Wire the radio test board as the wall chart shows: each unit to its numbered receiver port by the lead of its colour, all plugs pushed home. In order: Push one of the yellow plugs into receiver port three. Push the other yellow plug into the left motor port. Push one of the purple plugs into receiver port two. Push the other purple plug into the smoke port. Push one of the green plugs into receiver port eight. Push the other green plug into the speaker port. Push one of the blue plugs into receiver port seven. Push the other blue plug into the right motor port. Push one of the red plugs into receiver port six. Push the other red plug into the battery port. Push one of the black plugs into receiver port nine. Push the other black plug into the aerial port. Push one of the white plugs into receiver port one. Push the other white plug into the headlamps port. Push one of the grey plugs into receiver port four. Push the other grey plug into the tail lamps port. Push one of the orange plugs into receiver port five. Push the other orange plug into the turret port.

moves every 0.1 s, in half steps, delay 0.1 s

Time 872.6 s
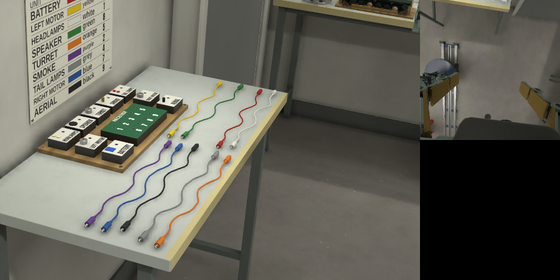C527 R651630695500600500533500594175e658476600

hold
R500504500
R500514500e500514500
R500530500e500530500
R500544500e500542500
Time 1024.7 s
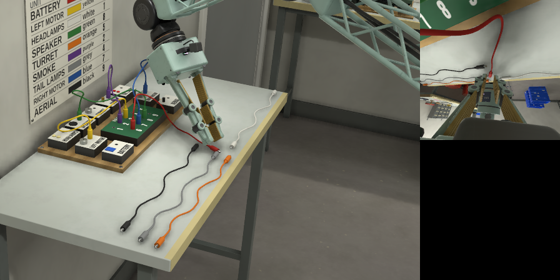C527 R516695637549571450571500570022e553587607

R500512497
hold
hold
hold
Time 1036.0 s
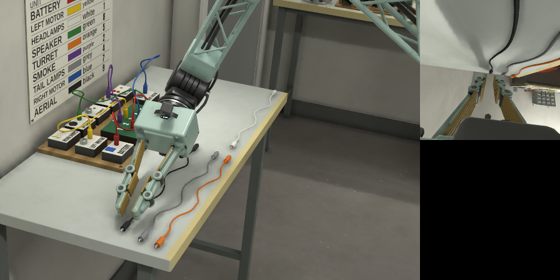C527 R476695547471542414595500468022e550558585

R499524496490502504477
R500512497
R500506500
hold
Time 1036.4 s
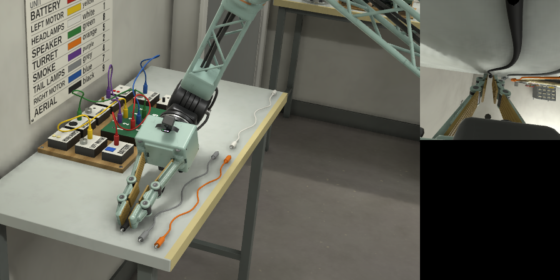C527 R476698547469538413594500467011e548564587

hold
hold
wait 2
R500482500
R500456503
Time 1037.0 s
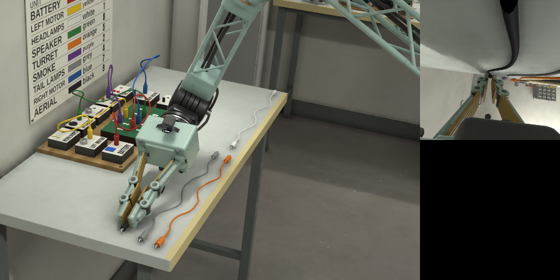C527 R476697547469537413594500466010e549563587

R499426517503498500500
R500412535506494497500
R497410562514482495500
R490418584526468493500
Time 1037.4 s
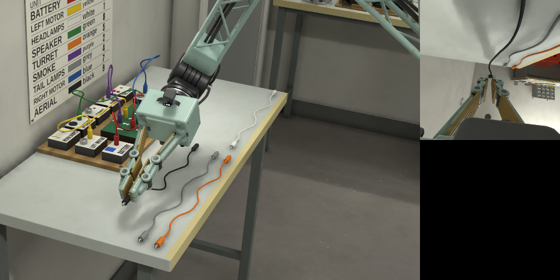C527 R476680554473543414596501471010e556550584

R484434593534454493500
R483448591538446495500
R485462584540444499500
R486470580541442503500
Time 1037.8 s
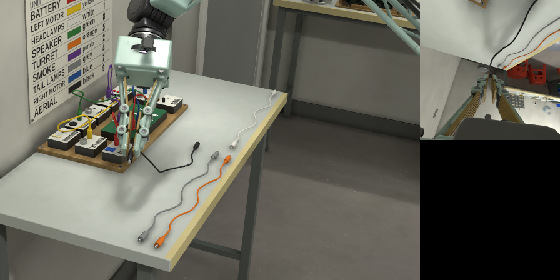C527 R473668574505566425600501507010e552551580

R488478576541440509500
R491484573540438512500
R495488572539438513500
R497490571539438519500
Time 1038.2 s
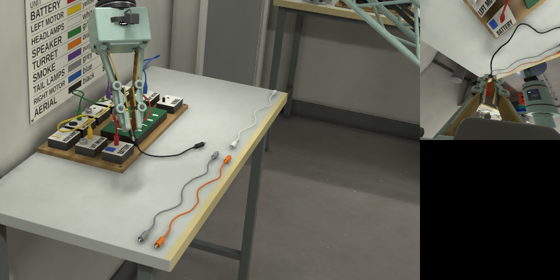C527 R471663589525584451588502548010e546554573

R501494572537438523500
R504494572535438527500
R506496575531438531500
R510494577528438534500
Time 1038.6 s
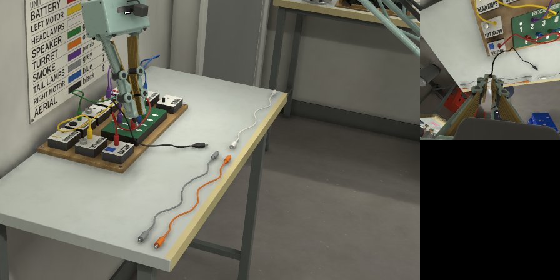C527 R472662605522596481558502581010e550543566

R513496577524440535500
R513496577519440536500
R515498579512442537500
R516500574508446536500
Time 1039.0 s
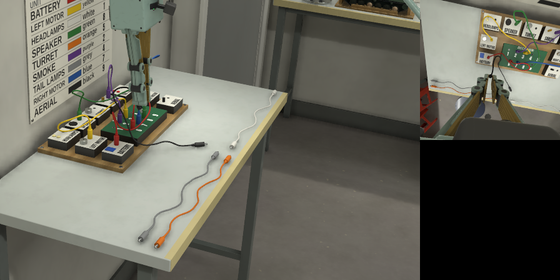C527 R474662619505600497522501597010e560531565

R515502573504450534500
R514504569503454530500
R511506568497456527500
R510510567496456525500
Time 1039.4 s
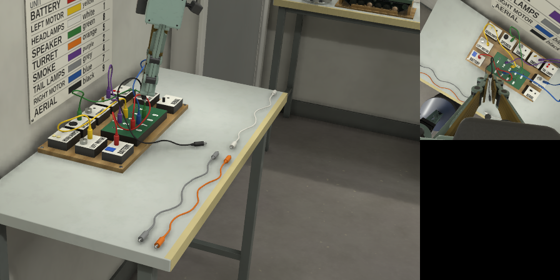C527 R477662635482598496482500598010e574523574

R509514570493456522500
R509514573492454521500
R505516577491450519500
R500520578491446517500
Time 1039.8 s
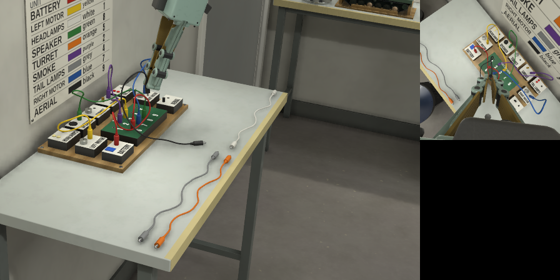C527 R479664648473595485454501589010e577529585

R500524578492446512500
R498534569494448508500
R496546558496452504500
R496556534499468501500
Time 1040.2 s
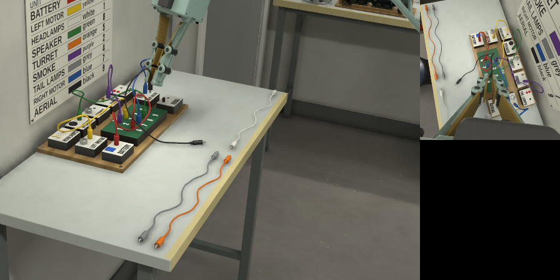C527 R478670665477592469421501561010e573556608

R498556513
R500538500
R500522500
hold
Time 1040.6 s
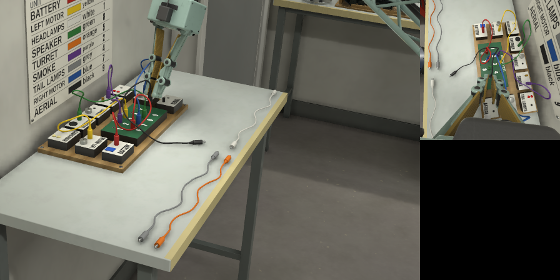C527 R478679667478592467418501557010e571563611

hold
hold
hold
R499512499
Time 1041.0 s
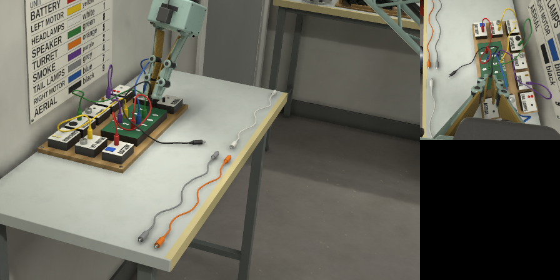C527 R478679667478592467418500557010e571563610

R499520499
R500524500
R500518500501500501500
R500516500
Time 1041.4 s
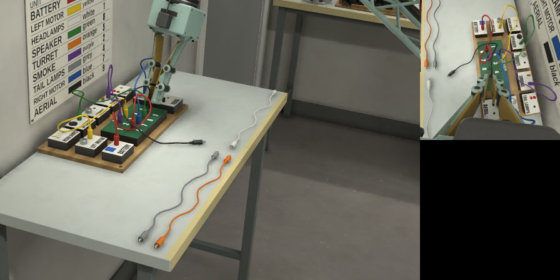C527 R478683667478592467417500556010e570564611

R500516500
R500516500501500499500
R500514500
R500518500
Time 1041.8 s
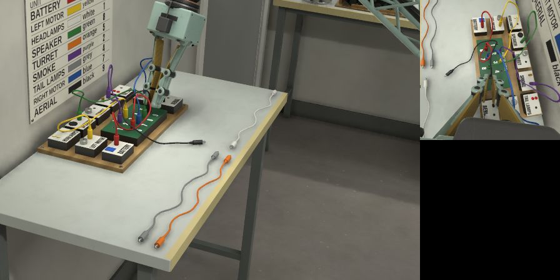C527 R478685667478592468417500556010e570565611

R500522500
R500524500
R500524500
hold
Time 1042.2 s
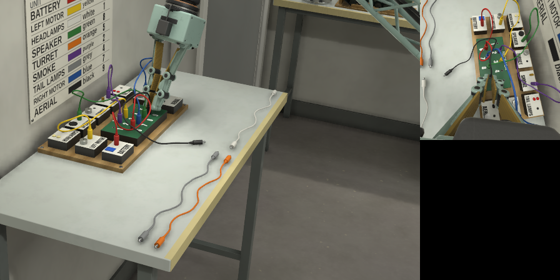C527 R478687667477592467417500556010e569566612

hold
R501508499
R501500499
hold
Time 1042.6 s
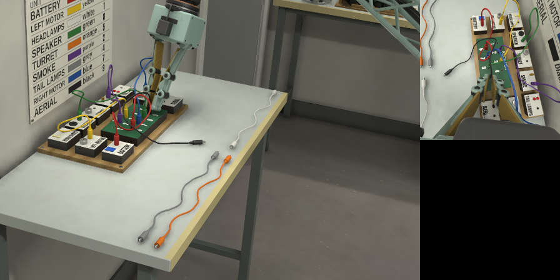C527 R478687667477592468418499557010e570565611

hold
hold
R500500500499500499510
R500500500499500499508
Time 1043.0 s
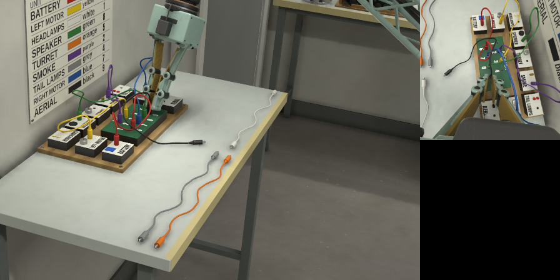C527 R478687667478592468418500557010e569566611

hold
hold
R500494500
R503476503
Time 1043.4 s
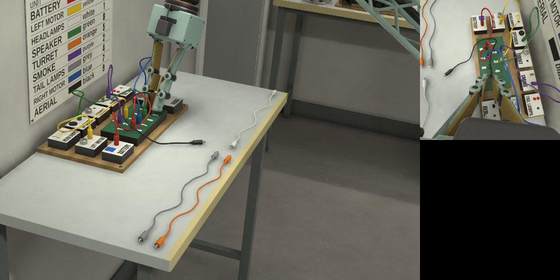C527 R478687667478592468418500557018e569566612

R507454507
R514428509503502500500
R518416502507506496500
R525422483515516487500
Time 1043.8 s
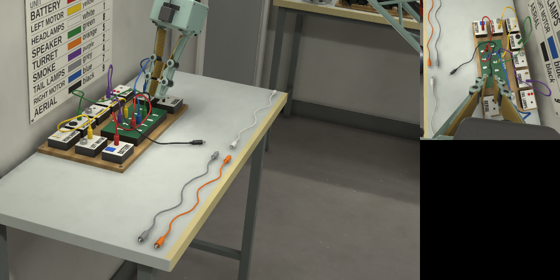C527 R480676668478593469418499558018e571561610

R526446469522524480500
R526462455528530474504
R528476448530534467500
R527492440532538460500
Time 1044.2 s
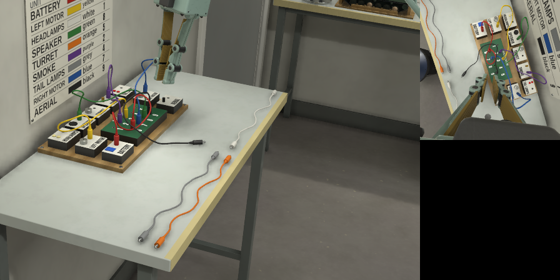C527 R486665659489599490433500574019e574537591

R526504439530538456500
R524514437528538453500
R526530439525540450500
R524548440521538451500
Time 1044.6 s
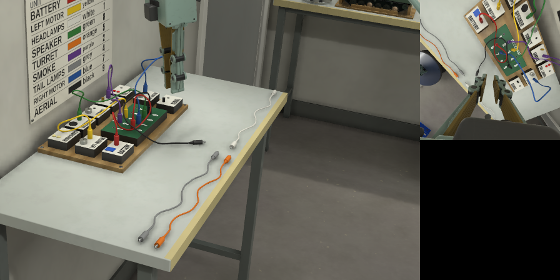C527 R492667647518598508457500590022e564535577

R522564450515530460500
R519572461508520471500
R511564479504510483500
R505548490
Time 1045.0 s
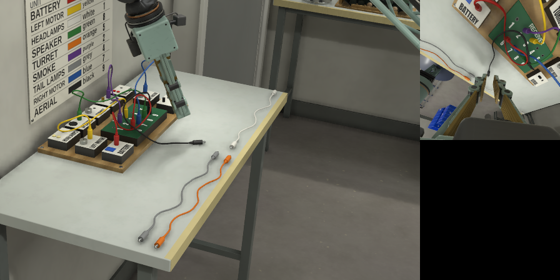C527 R496681639539592511472500596022e551547574

R501530499
R501516499
R500506500
hold
